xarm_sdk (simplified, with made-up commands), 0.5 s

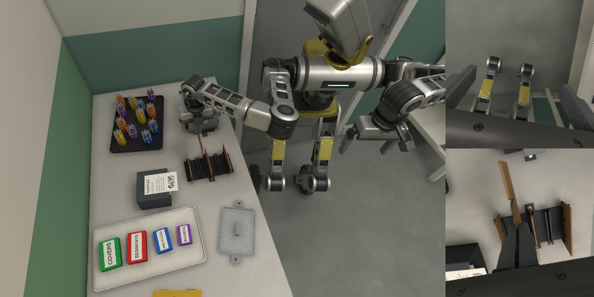R 210 -499 147, 1 0 -100, -26 97 0, 2. L 403 -7 300, 0 0 -100, 0 -100 0, 110. Base. Camera 852 -421 934, -58 1 -81, 0 100 1
right.set_servo_cartesian([210.1, -499.3, 147.2, -179.9, 0.6, -165.1])
right.set_gripper_position(13)
left.set_servo_cartesian([403.4, -6.9, 299.6, 180.0, 0.0, 0.0])
left.set_gripper_position(850)
base.move(0.0, 0.0, 0.0)

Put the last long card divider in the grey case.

right.set_servo_cartesian([75.9, -518.9, 148.3, -179.7, 0.0, -166.0])
right.set_gripper_position(0)
